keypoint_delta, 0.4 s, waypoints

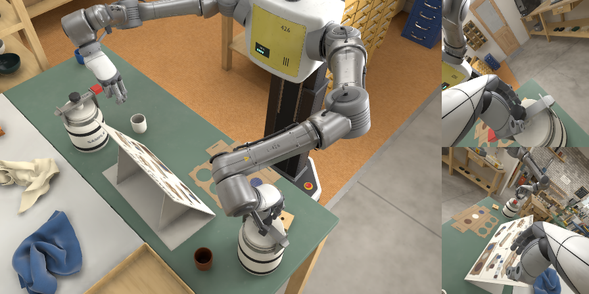R -335 863 927, 1 100 0, 63 -1 -78, 35, tips 14 26 134, 25 77 136, 7 76 136, -11 43 71. L 124 946 529, -1 100 1, -74 0 -67, 31, tips 14 -24 134, 26 -71 135, 6 -72 135, -11 -46 60. Base. Camera 2046, 0 77 64, 100 0 0

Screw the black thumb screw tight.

R501500499497500503503500496t500499500i501501500r500500499 L499500499495501501509501498t500500501i500499500m500499500r500500500 B500500500
